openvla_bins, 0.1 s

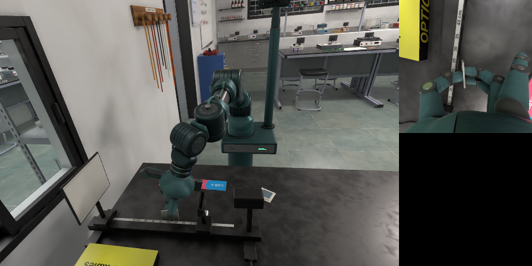R -89 241 626, -24 91 33, -4 -35 94, 0, tips 0 -13 128, 35 95 136, 12 4 130, -12 4 130, -35 96 134. Camera 1437, -9 -88 -47

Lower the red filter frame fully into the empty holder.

128 117 125 129 120 125 1 128 128 128 128 128 128 128 128 128 128 128 128 128 126 129
